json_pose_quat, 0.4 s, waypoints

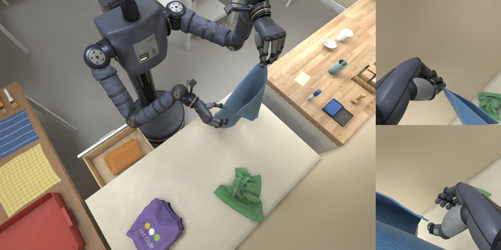R 623 68 1134, 53 81 -26, 83 -55 0, 46, tips 15 17 124, 21 77 125, 4 77 126, -12 78 121, -27 80 109. L 616 186 1365, 54 -25 -81, -73 34 -59, 0, tips 13 -50 122, 22 -51 126, 3 -46 123, -13 -47 122, -28 -49 110. Base. Camera 780 -291 1839, -29 26 -92, 63 77 2
{"right": {"position": [0.623, 0.068, 1.134], "rotation": [0.290, -0.698, -0.375, -0.536], "gripper": 0.046, "thumb": [0.015, 0.017, 0.124], "index": [0.021, 0.077, 0.125], "middle": [0.004, 0.077, 0.126], "ring": [-0.012, 0.078, 0.121], "little": [-0.027, 0.080, 0.109]}, "left": {"position": [0.616, 0.186, 1.365], "rotation": [0.168, -0.509, 0.802, -0.263], "gripper": 0.000, "thumb": [0.013, -0.050, 0.122], "index": [0.022, -0.051, 0.126], "middle": [0.003, -0.046, 0.123], "ring": [-0.013, -0.047, 0.122], "little": [-0.028, -0.049, 0.110]}, "base": [0.000, 0.000, 0.000]}

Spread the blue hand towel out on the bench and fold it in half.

{"right": {"position": [0.626, 0.073, 1.132], "rotation": [0.290, -0.698, -0.376, -0.536], "gripper": 0.045}, "left": {"rotation": [0.167, -0.509, 0.802, -0.264], "thumb": [0.020, -0.078, 0.105], "index": [0.019, -0.030, 0.115], "middle": [0.005, -0.039, 0.119]}}
